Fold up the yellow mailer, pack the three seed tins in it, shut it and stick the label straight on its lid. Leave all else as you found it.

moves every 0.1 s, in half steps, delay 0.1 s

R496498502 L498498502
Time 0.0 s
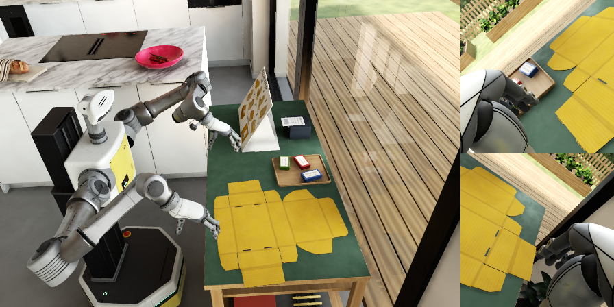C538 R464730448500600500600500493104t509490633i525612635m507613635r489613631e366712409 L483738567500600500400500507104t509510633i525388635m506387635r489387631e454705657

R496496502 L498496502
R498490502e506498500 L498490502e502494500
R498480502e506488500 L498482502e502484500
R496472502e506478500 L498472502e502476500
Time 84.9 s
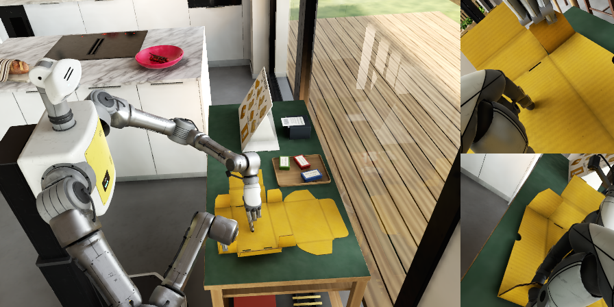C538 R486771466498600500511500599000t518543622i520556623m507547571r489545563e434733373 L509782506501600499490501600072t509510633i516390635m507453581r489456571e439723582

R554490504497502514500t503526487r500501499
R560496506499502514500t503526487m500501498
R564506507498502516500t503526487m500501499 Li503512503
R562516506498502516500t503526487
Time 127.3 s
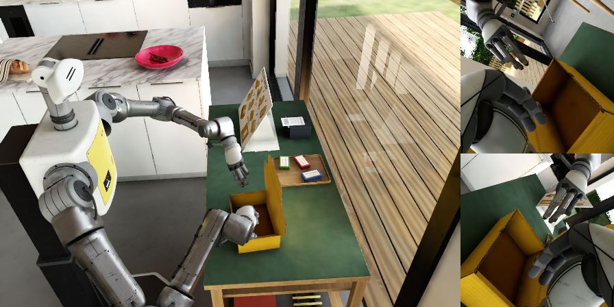C538 R508748462534592520491482598035t514525634i525577636m506576635r489543571e439723365 L503749529544589484497519598035t514475634i526424635m507423635r489456571e414713614

R478488478494526521500
R478490478494526521500 L500500498
R476492477494526521500
R474490479494526521500
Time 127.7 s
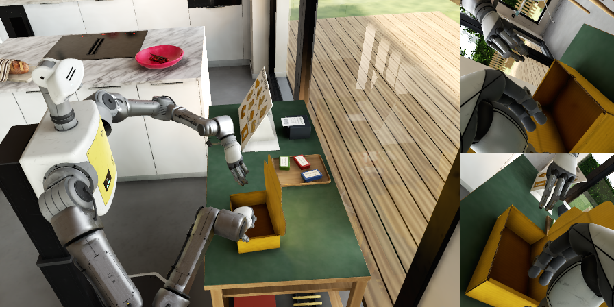C538 R503746457522597510513487598035t514525634i525576636m506576635r489543571e437722363 L503749529543589484497519598035t514475634i526423635m507423635r489456571e413712614

R476490477494526521500 L496498500
R478490478494526521500
R478490478494526521500
R480490482494522519500
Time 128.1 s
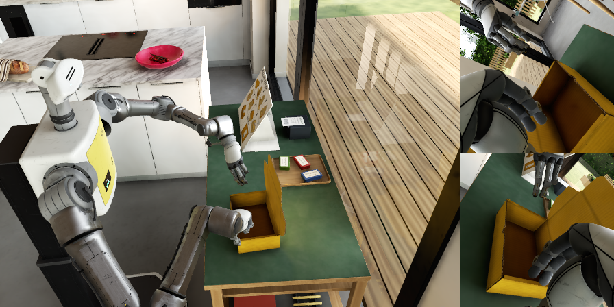C538 R498744452507600503534495594035t514525634i525576636m506576635r489543571e436721361 L503748529543589484497519598035t514475634i526423635m507423635r489456571e413712614

R489494489497512512500
hold
R498500500
hold
hold
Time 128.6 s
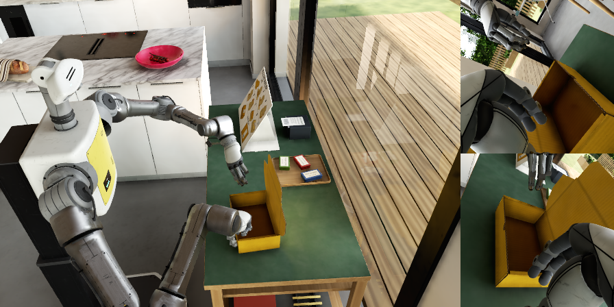C538 R496743450500600500541500591035t514525634i525576636m506576635r489543571e436720360 L503749529543589484497519598035t514475634i526423635m507423635r489456571e413712614

hold
R496498500
L496498500
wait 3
B499503496
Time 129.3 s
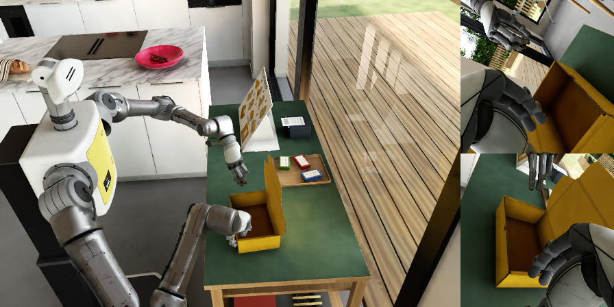C538 R496743450500600500541500591035t514525634i525576636m506576635r489543571e436720360 L503748529543589484497519598035t514475634i526423635m507423635r489456571e413712614

B498512485
B497523472
B496533459
L498498508 B495542448
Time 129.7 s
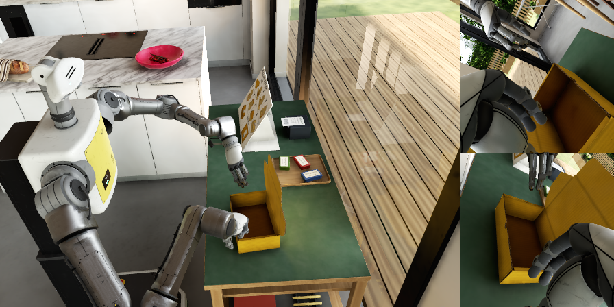C538 R492743448500600501546500589035t514525634i525576636m506576635r489543571e430720362 L504748526542589482503518598035t514475634i526423635m507423635r489456571e418712617

B494550438
B494555431
B494559426
B494561424
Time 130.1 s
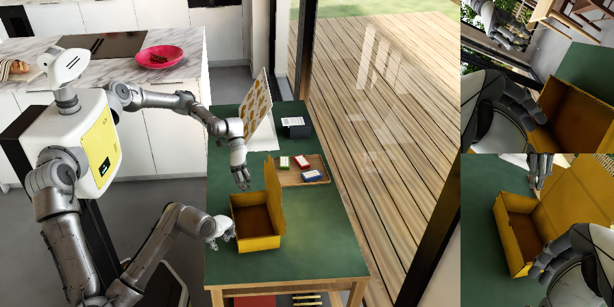C538 R480743446500600500562500578035t514525634i525576636m506576635r489543571e404720372 L506748520538589474522519596035t514475634i526423635m507423635r489456571e438712624

B493560425
B494558428
B494554434
B494547442
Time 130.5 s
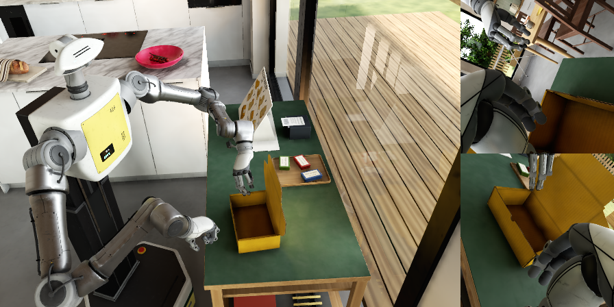C538 R467743446500600500576500565035t514525634i525576636m506576635r489543571e375720390 L508748514532589467540519590035t514475634i526423635m507423635r489456571e464712629

B495538452
B496529464
L496498496 B497518477
B499508490
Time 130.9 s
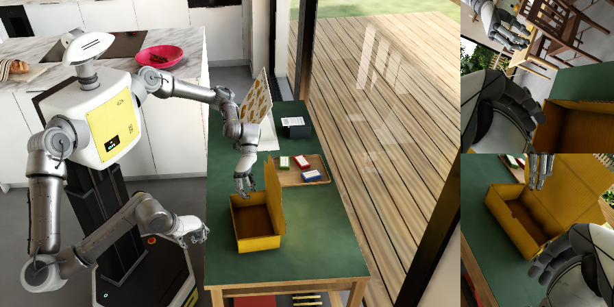C538 R458743447500600500585500552035t514525634i525576636m506576635r489543571e359720405 L508748508527589462553519582035t514475634i526423635m507423635r489456571e481712629

hold
hold
hold
hold
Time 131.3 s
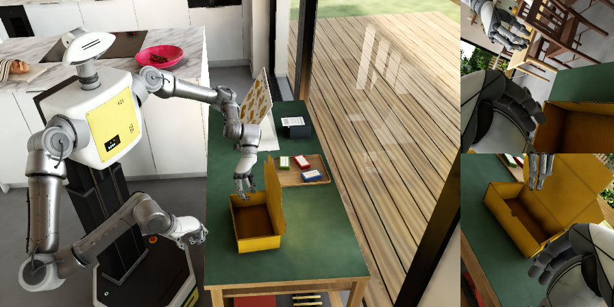C538 R457743447500600500586500551035t514525634i525576636m506576635r489543571e357720407 L508748507526589462554519582035t514475634i526423635m507423635r489456571e483712629

hold
hold
hold
hold
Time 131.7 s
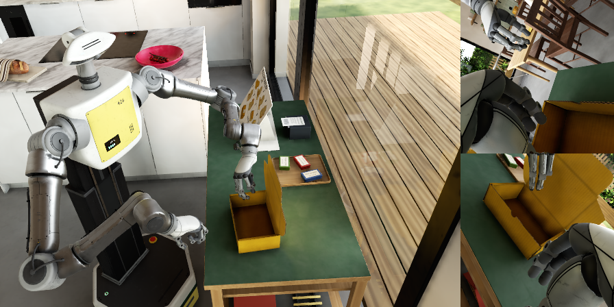C538 R457743447500600500586500551035t514525634i525576636m506576635r489543571e357720407 L508748508526589462554519582035t514475634i526423635m507423635r489456571e483712629

L489492526499484503500t500503500i500497500m500497500
L482484554498468508500t499507500i500494500m500494500
L477482565496464509500t499509500i500491500m500491500
L479484566498462508500t498510500i500490500m500490500
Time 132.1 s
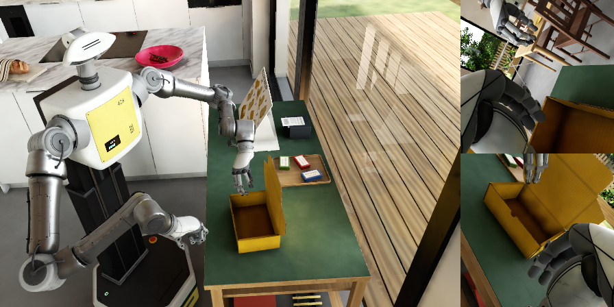C538 R457743447500600500586500551035t514525634i525576636m506576635r489543571e357720407 L507747513528589465544521588041t514478634i526420636m507420635r489456571e479713635

L480484563498462508500t499509500i500491500m500491500
L479484562499462510500m500495500
L479484562499462510500
L480484563498462508500e431532536
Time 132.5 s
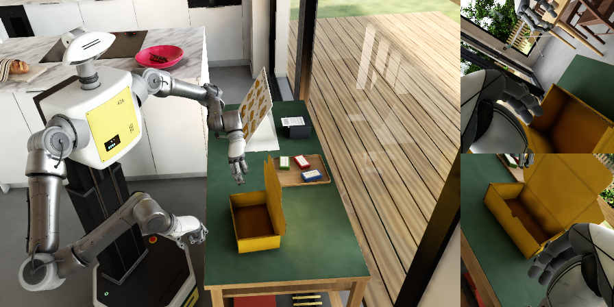C538 R457743447500600500586500551035t514525634i525576636m506576635r489543571e357720407 L502743529531591472513525596064t512489634i526409636m507409635r489456571e467717647

L480484563498462508500
L479486562498462508500e439518531
L485488552499468507500e478464547
L490490540498474505500e534372566
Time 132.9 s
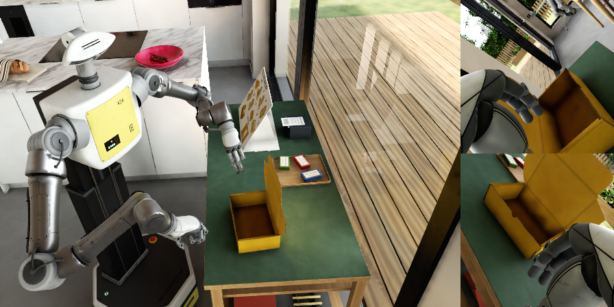C538 R457743447500600500586500551035t514525634i525576636m506576635r489543571e357720407 L498740542531593478485527595065t512490634i526408636m507409635r489456571e452722655

L492492534498478505500e561320565
L493494541499476507500e545342544
L499494548499470510500e517388527
L516500550497464511500e501432518
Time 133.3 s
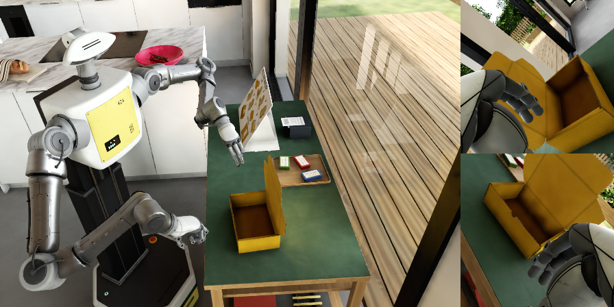C538 R457743447500600500586500551035t514525634i525576636m506576635r489543571e357720407 L497739550531594484466527590065t512490634i526408636m507409635r489456571e460693667

L536508544496462509500e496476509
L553514539498464508500e497506499
L563518536499464510500e502516495
L567520534499462510500e506522490
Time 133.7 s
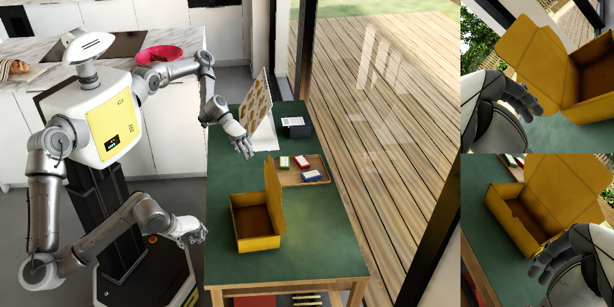C538 R457743447500600500586500551035t514525634i525576636m506576635r489543571e357720407 L506741560527596489441525577065t512490634i526408636m507409635r489456571e459685670

L566520532498462508500
L567518534499462507500
L567518534499462507500
L568520533498462508500
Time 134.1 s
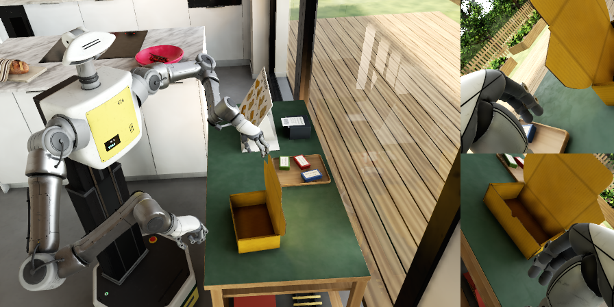C538 R457743447500600500586500551035t514525634i525576636m506576635r489543571e357720407 L521745568522597495421521557065t512490634i526408636m507409635r489456571e460689668

L568520533498462508500
L568518533499462507500
L566518532500462509500
L566518532499462510500e527524469
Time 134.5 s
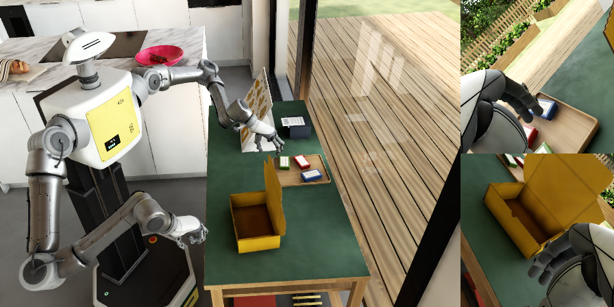C538 R457743447500600500586500551035t514525634i525576636m506576635r489543571e357720407 L536750575516599498407516532065t512490634i526408636m507409635r489456571e463695664

L567520531498462508500e527524467
L568520533499462507500
L568520533499462507500
L568518533499464507500
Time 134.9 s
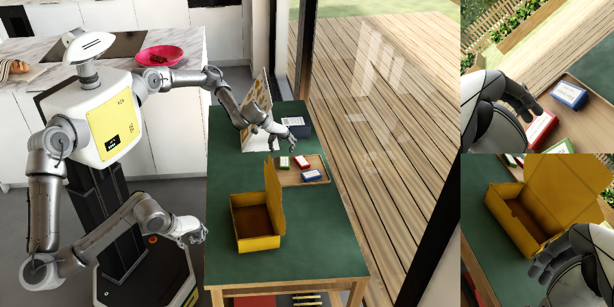C538 R457743447500600500586500551035t514525634i525576636m506576635r489543571e357720407 L550755583509600500401509505065t512490634i526408636m507409635r489456571e468699658

L567518534498464508500
L566518532499462510500
L565520531500462509500
L549514523501472506500
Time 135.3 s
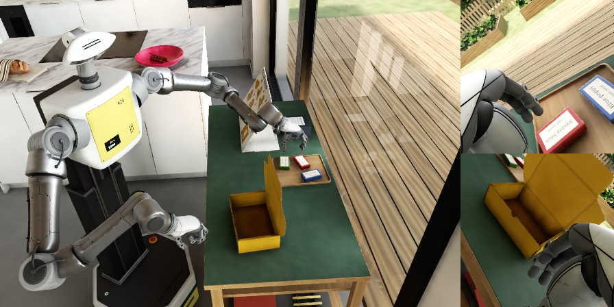C538 R457743447500600500586500551035t514525634i525576636m506576635r489543571e357720407 L563759589503600500402503480065t512490634i526408636m507409635r489456571e474704649

L522506511
hold
L496496497499500498500
hold
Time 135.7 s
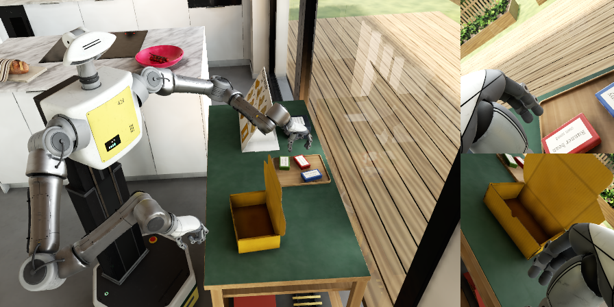C538 R457743447500600500586500551035t514525634i525576636m506576635r489543571e357720407 L570761593499600500405500468065t512490634i526408636m507409635r489456571e478706644

L505514493
L520542482e514522463
L526558477e517528452
L520556482e511528457
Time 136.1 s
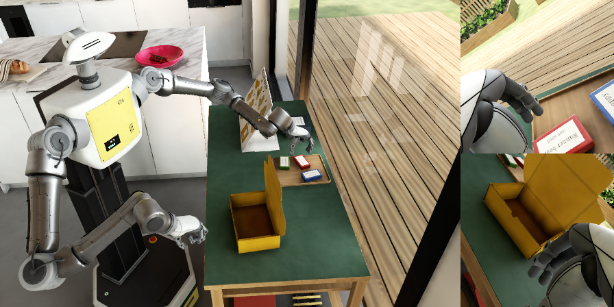C538 R457743447500600500586500551035t514525634i525576636m506576635r489543571e357720407 L572765591500600500405499468065t512490634i526408636m507409635r489456571e479708640

L509550491t501497500i500503500m500503500e503526469
L500542496t501493500i500507500m500507500
L496528500t502491500i500510500m500510500
L496512500t502490500i500510500m500511500
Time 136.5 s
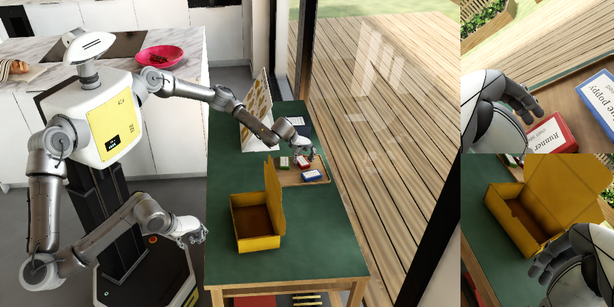C538 R457743447500600500586500551035t514525634i525576636m506576635r489543571e357720407 L575777588499600500405499468059t512487634i526412636m507412635r489456571e480713634

Lt500498500i500502500m500502500
Lt501485497i499507499m500506498r500500498
Lt503469492i498514497m500513496r500500497
Lt504460487i498519496m499519494r500500497
Lt503462487i498520495r500500497
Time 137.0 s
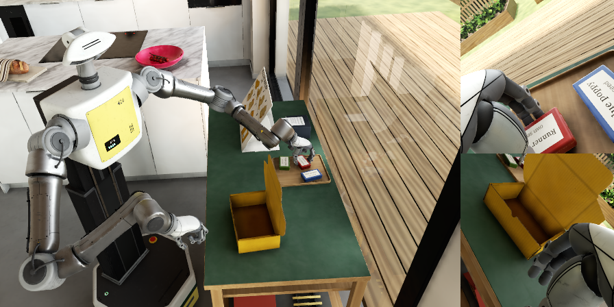C538 R457743447500600500586500551035t514525634i525576636m506576635r489543571e357720407 L575779588500600500405500468044t514479634i525419635m507418635r489456569e479714633

Lt504460486i498523494m499522492r500500497
Lt504461486r500500497
Lt504461486r500499497
Lt503462487i498522495m500521493r500499497
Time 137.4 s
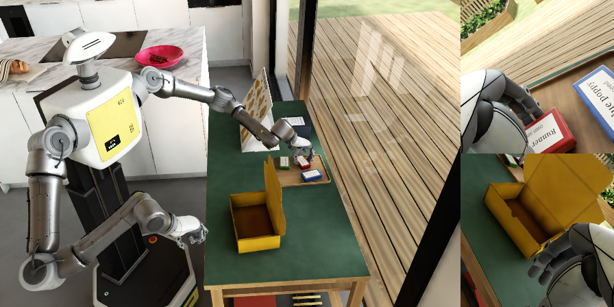C538 R457743447500600500586500551035t514525634i525576636m506576635r489543571e357720407 L575779588500600500405500468043t514479634i525419635m506419635r489456565e479714633

Lt503463488i498521495m500520494r500499497
Lt503465489i498520495m499519494
L498474501t502466490i499518496m499518495r500499498
L498432501t502468491m499517495
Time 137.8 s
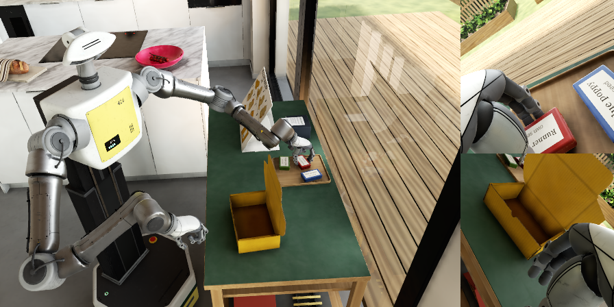C538 R457743447500600500586500551035t514525634i525576636m506576635r489543571e357720407 L575778588500600500405500468044t514479634i525419635m507419635r489455561e479714633

L485408494500502500500t502468491i498517496r500499499
L461412483500504500500t502469492
L434436472t502470492i498516497m499516495e495478528
L415464462501502502500t502470492e488492525
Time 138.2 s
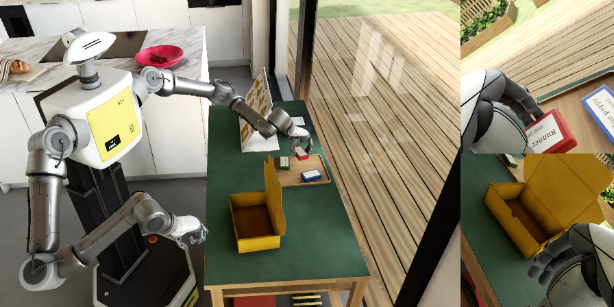C538 R457743447500600500586500551035t514525634i525576636m506576635r489543571e357720407 L572763587500600500405500469044t514479634i525419635m507419635r489454560e479709639

L405484456501504502500t502469492e484506516
L402490456501504502500t502467491i499517497m500517495e483512511
L401492457t502467490i499517496
L400492455499504503500t502467490
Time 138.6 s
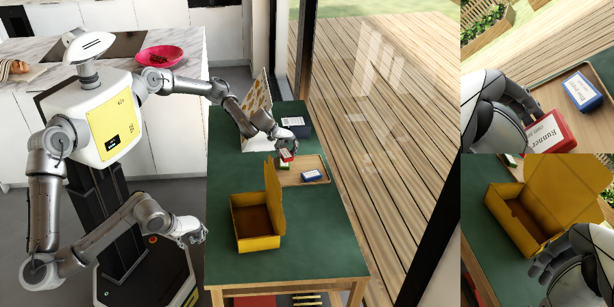C538 R457743447500600500586500551035t514525634i525576636m506576635r489543571e357720407 L551758577501600500404501472044t514480634i526420636m507419635r489454560e476708644

L400490455t502468491
L401490457501502502500t502468491
L402492456501504502500t502468491m499516495e495526482
L401492454t502468491i498516497e497528479
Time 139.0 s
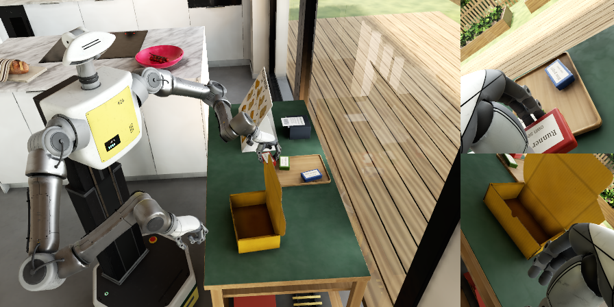C538 R457743447500600500586500551035t514525634i525576636m506576635r489543571e357720407 L530756568501600500404501474044t514480634i526420635m508420635r489454560e472713645

L401490454t502468491e498532471
L401490454501504502500t502468491
L414492443t502468491
L436494426501504502500t502469491i498516496e518540421
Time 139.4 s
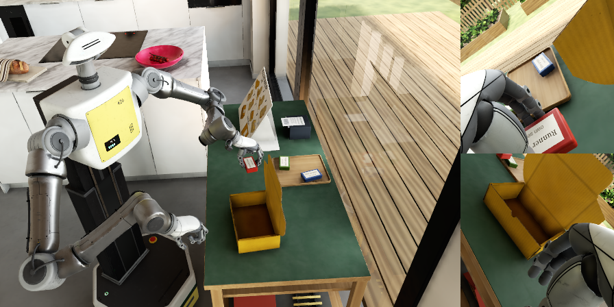C538 R457743447500600500586500551035t514525634i525576636m506576635r489543571e357720407 L512755560501600500403501476044t514480634i526420636m508419635r489454560e470720640

L465496407499506503500t502469491e547510410
L490496396499506503500t502469491e566482404
L506498394501504502500t502468491e564476401
L509496397501504502500t502467491e547484399
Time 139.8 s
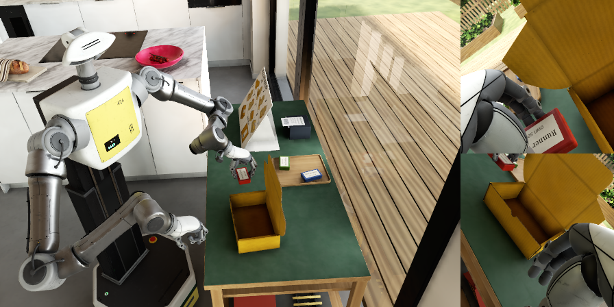C538 R457743447500600500586500551035t514525634i525576636m506576635r489543571e357720407 L504754538501600500402501479044t514480634i526420635m508420635r489454560e479723622

L509496397498506501500t503467491e530494401
L509496397498506501500t503467491e521498402
L509498397498506501500t503467491e514498401
L509496397497506499500t503467491e510494403
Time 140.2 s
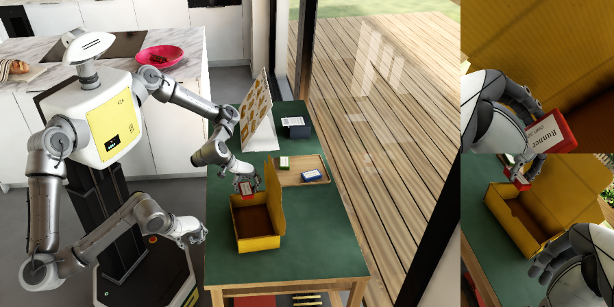C538 R457743447500600500586500551035t514525634i525576636m506576635r489543571e357720407 L506754518500600501402500482044t514480634i526420635m508420635r489454560e486721600

L509498397497506499500t503467491e507490405
L510498398t503467491e502486405
L510496406499504498500t503467491
L507496414499506498500t503467491
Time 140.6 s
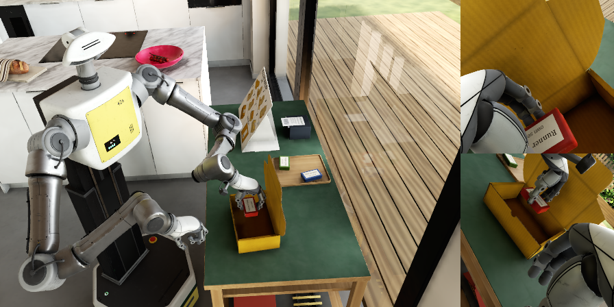C538 R457743447500600500586500551035t514525634i525576636m506576635r489543571e357720407 L509754493499600501401499486044t514480634i526420635m508420635r489454560e488719579

L505498438t503467491
L503498473t503467491
Lt503467491
Lt503467491
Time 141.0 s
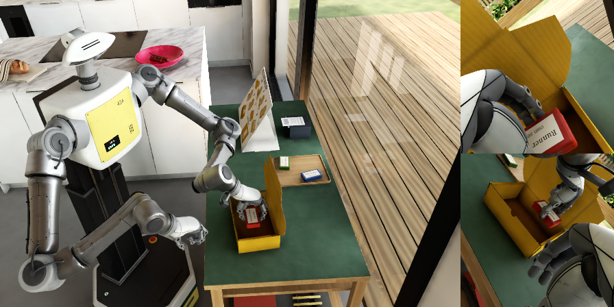C538 R457743447500600500586500551035t514525634i525576636m506576635r489543571e357720407 L510754482500600501401500488044t514480634i526420635m508420635r489454560e487717567

L500498504497500499500t503467491
L506514506t503467491
L515544510t503467491
L518568513500498500500t503467491e493516513
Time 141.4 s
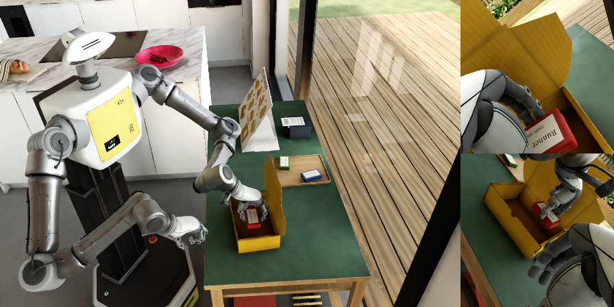C538 R457743447500600500586500551035t514525634i525576636m506576635r489543571e357720407 L511757483500600500401500488044t514480634i526420635m508420635r489454560e487717568

L513578511t503467491e489518509
L506572506t503467491
L502556504t503467491
L499542503t503467491
